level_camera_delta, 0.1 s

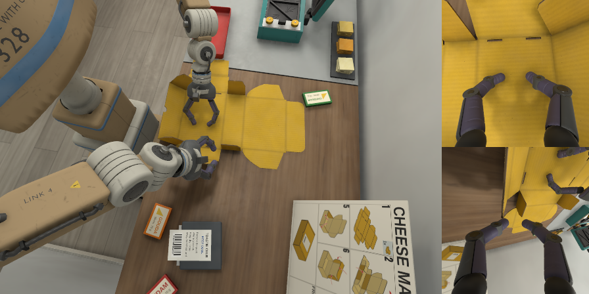R -35 583 179, 40 85 34, -5 -35 93, 22, tips 0 -20 146, 0 19 147. L -84 707 340, -7 81 -58, -99 0 11, 36, tips 0 26 144, 0 -26 145. Base. Camera 724, -2 94 33, 100 2 0

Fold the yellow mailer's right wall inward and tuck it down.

R539519532486506499501t500500500i500500500 L499515505503500500464t500487495i500519492 B500500500
